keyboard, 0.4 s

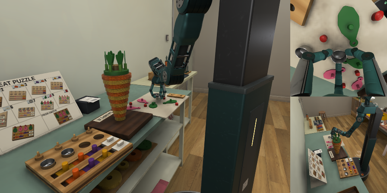R 83 377 1182, 0 100 0, -40 0 -92, 39, tips 0 -27 152, 24 14 152, -24 14 151. Base. Camera 1185, -1 30 95, 100 3 0

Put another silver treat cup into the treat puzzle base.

> a15 r39 s58 q5 x15
